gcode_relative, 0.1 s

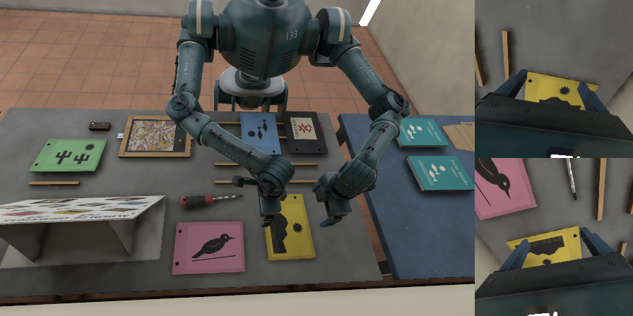R 562 -24 932, 1 1 -100, -100 -1 -1, 100. L 565 153 931, 0 -2 -100, 100 1 0, 100. Base. Camera 788 -155 1583, -51 8 -85, 4 100 7

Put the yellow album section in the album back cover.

T1 G91 G1 X0.5 Y-1.2 Z-14.7 A0.1 B0.2 C0.2 S100.0
T2 G91 G1 X-1.2 Y-1.7 Z-14.7 A0.0 B0.0 C0.3 S100.0
